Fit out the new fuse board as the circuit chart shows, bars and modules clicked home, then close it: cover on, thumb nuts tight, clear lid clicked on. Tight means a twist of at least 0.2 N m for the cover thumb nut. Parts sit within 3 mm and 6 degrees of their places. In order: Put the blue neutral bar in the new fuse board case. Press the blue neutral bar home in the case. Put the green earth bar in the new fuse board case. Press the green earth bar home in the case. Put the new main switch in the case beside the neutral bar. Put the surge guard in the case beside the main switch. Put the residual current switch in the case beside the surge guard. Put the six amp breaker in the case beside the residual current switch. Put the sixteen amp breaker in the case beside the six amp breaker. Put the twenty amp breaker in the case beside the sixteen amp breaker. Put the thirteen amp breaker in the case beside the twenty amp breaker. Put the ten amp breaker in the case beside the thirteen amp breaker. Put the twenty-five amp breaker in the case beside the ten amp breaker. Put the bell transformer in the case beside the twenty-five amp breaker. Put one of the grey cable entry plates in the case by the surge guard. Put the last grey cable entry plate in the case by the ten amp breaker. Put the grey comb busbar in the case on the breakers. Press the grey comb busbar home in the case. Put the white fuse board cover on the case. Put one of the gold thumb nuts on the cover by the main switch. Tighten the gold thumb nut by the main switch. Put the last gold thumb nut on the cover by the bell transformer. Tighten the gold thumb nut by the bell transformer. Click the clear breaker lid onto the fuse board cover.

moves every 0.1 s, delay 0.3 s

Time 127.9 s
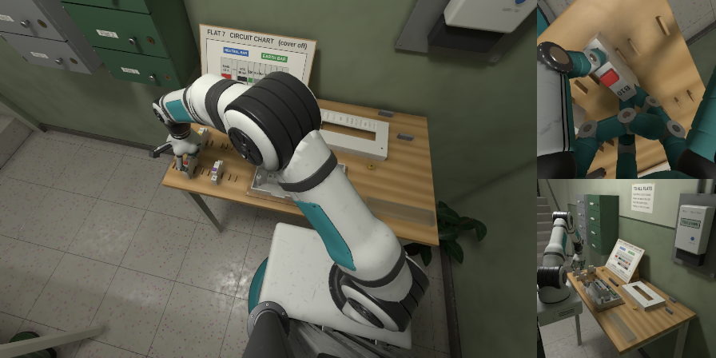C563 R430675357489599503523500597029t500453647i611464630m506508647r494508647l520507593e501559297

R507459498t500511499m490487490r509487490
R520461496t500516498m489486489r511487489
R535468494t500521495m487487488r513487488
R545480493
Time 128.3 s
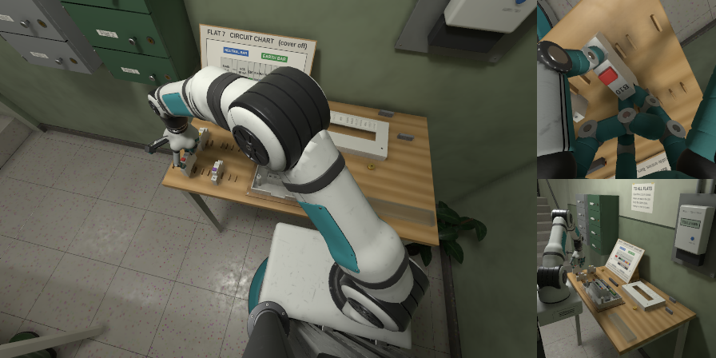C563 R430667357489599503523500597029t500450648i611464630m506507647r494507647l520507593e504555294

R550490493
R552494493
R552494492
R551494492
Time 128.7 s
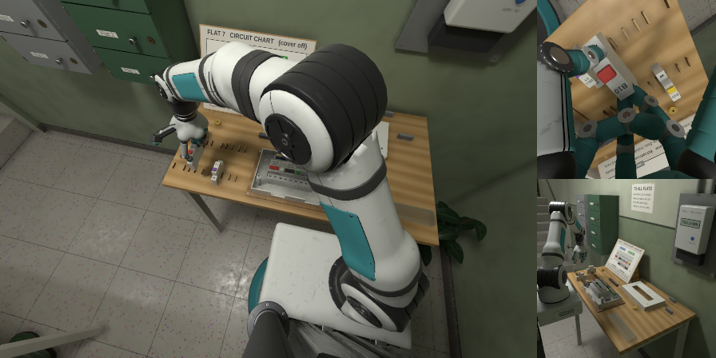C563 R443653355488599503523500597028t500450648i611464630m505505646r494505646l520507593e514544288

R551494492
R551494492
R552494492
R552494492
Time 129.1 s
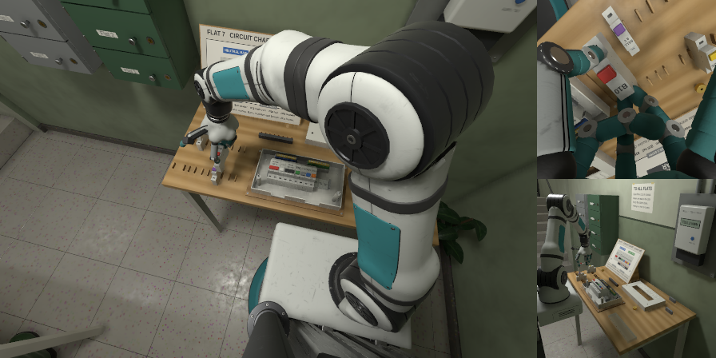C563 R466651352488599503523500597028t500450648i611464630m505505646r494505646l520507593e527536281

R552494492
R551495492t500507498m498499499r503500499
R551495493t500511496m496499499r506499499
R552494493t500515494m495498498r508498498
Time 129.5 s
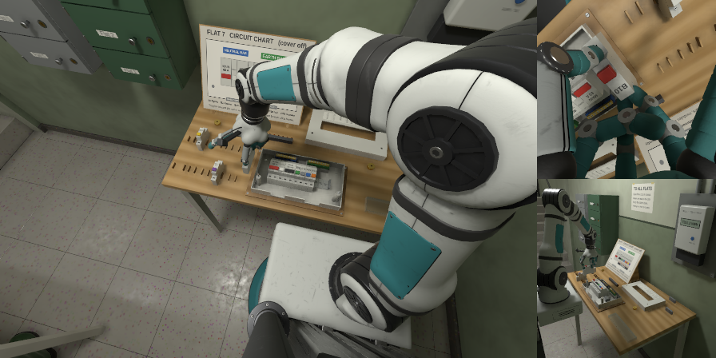C563 R488649348488599503523500597028t500450648i611464630m505505646r494505646l520507593e538530273

R552494492t500518492m492494494r506496497
R552494492t500518493m490489491r504494496
R552494493t500518495m489486490r505489493
R552496493
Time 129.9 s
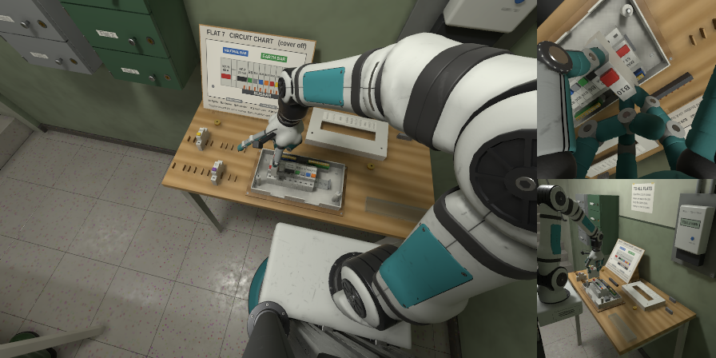C563 R510647345488599503523500597030t500453646i611464630m506510648r494510648l520507593e546528264

R550500493
R541515494
R530530496
R517535498
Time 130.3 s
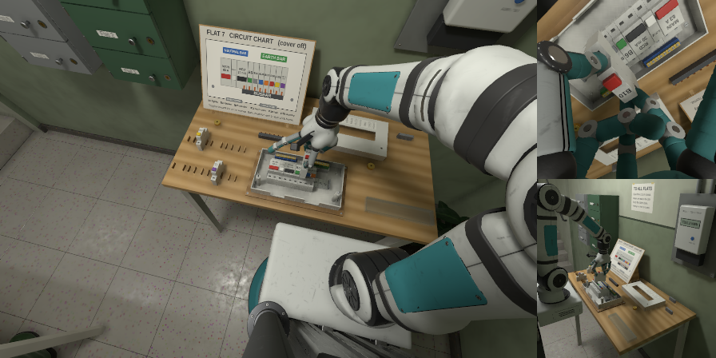C563 R533645342488599503523500597031t500456645i611464630m505512648r493511649l520507593e550527256

R506531500
R501523499
R500514499
R501506499
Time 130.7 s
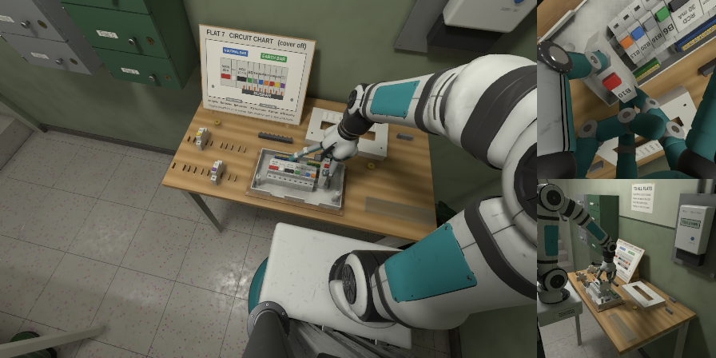C563 R546656340488599503523500597030t500456645i611464630m504511648r492511649l520507593e551527261

hold
R501499499
hold
R500500499501500500500
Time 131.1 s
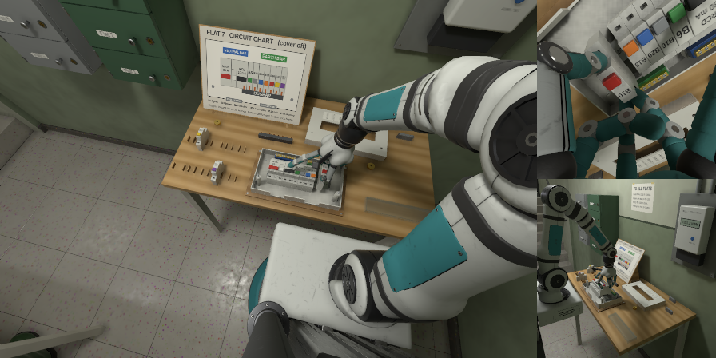C563 R546664340489599503523500597030t500456645i611464630m504511648r492511649l520507593e551528267

R496503497505499498500
R493507495508498497500
R494510496506498499500
R497511499
R499511500501500500500
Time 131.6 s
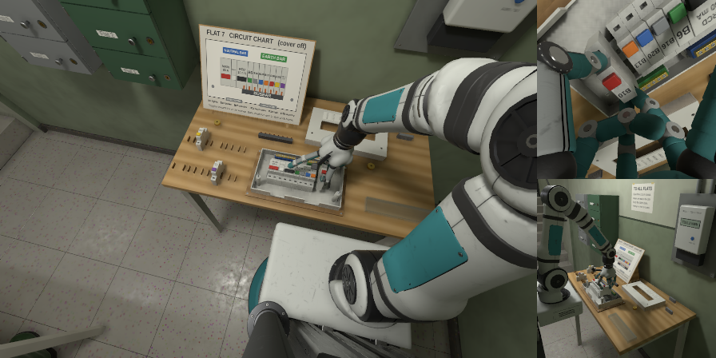C563 R545665340490599506523497597030t500456645i611464630m504511648r492511649l520507593e551528266

R499509500
R499508500
R500509500
R501512500t500499502
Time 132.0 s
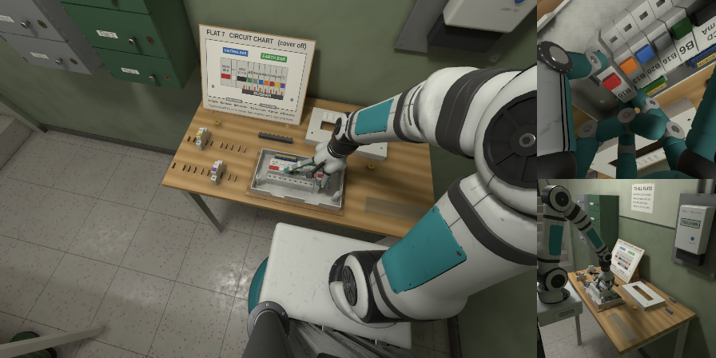C563 R543670339491599511521491597030t500456645i611464630m504511648r492511649l520507593e550528268

R501513500t500498504
R501512499t500498505
R501511498t500499506
R501507498t500500505
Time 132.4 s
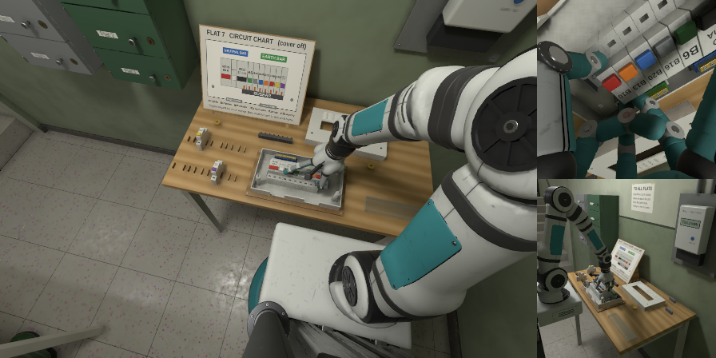C563 R543672340491599511521491597030t500456645i611464630m504511648r492511649l520507593e550529272

R501502498t500503503
R500502499t500505496
R500503499t500504494
Rt500502494
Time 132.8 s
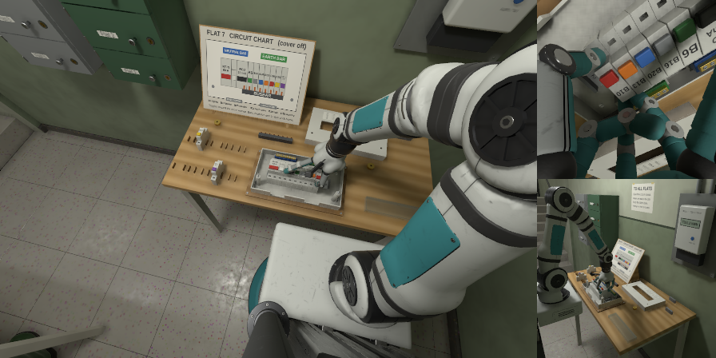C563 R543671340491599509521493598029t500452650i611464630m504508647r492508648l520507593e550529272

Rt500508493
Rt500517492
R501499499t500524493
hold
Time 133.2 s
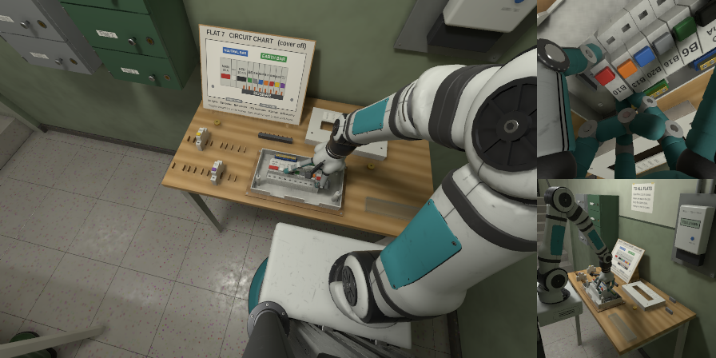C563 R543672340491599511521491597029t500447646i611464630m503505645r492504646l520507593e550529271

Rt500522495
Rm492490492
Rt500519495m492489492r508492495
hold
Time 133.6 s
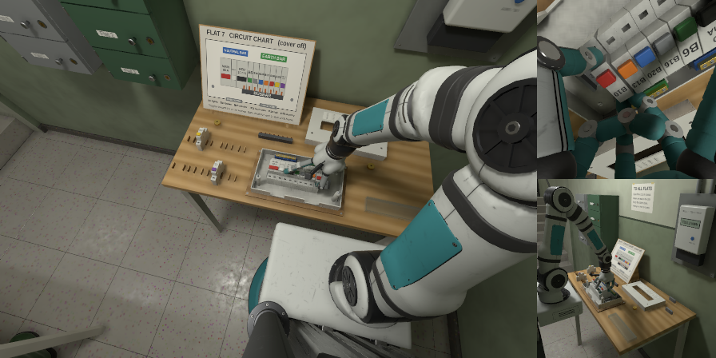C563 R543672340492599512521490597028t500451644i611464630m503506646r492506647l520507593e550529271

R501500500499500501500m492488491r508492494
R500501500
hold
R501501500499500500500
hold
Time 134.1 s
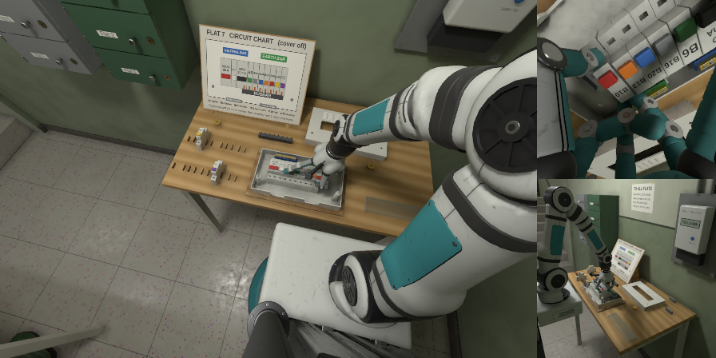C563 R543672340491599511521491597028t500452644i611464630m503507647r492507647l520507593e550529271

hold
Rt500491500m506508501r496505500
Rt500486500r494508501
Rt500481500r494508501
Rt500492500m504506500r496505501
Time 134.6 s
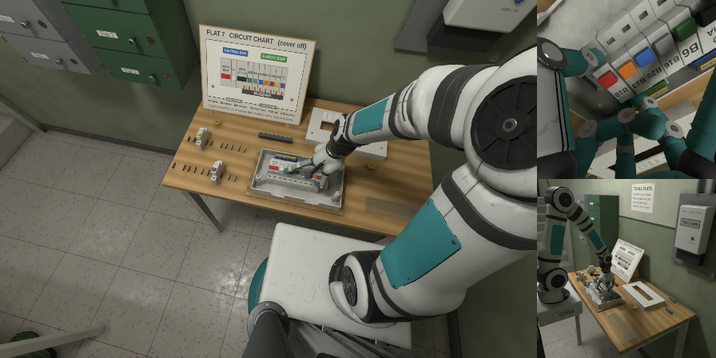C563 R543672341491599511521491597028t500452644i611464630m503507647r492507647l520507593e550529272

Rt500504501m501501500r497504503
Rt500509501r499502503
Rt500508500m499498500r503497501
Rr504496501
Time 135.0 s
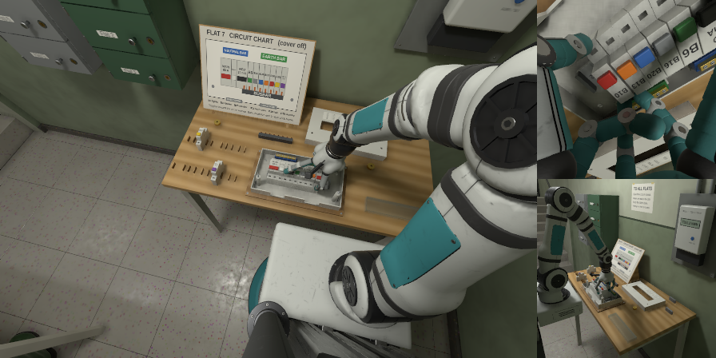C563 R543672340491599510521492597049t500436644i611464630m509515647r488512646l520507593e550529272

Rr504496501
Rr504496500
Rr502498499
Rr499502499
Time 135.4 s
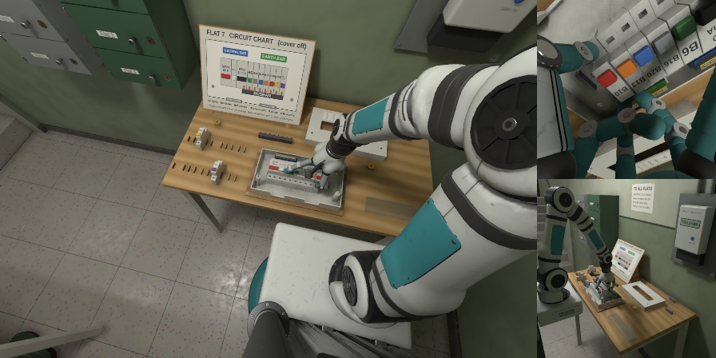C563 R543672341491599511521491597041t500445645i611464630m509514647r490510648l520507593e550529272

R499501498499500501500r494507501
R498499503494501502500r493507501
R497497507491502503500r493507500
R499501506493502502500r495505499
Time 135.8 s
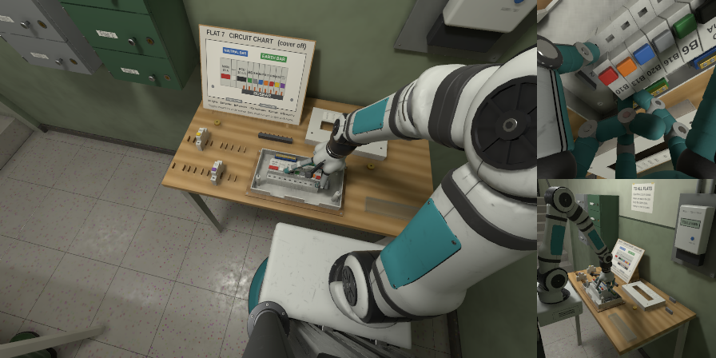C563 R543672341491599511521491597039t500445645i611464630m508514647r492508648l520507593e550529271

R500506502t500501500r499501499
R500508500t500504500r503497501
R500509499t500507500r507493500
Rt500509499r508494500
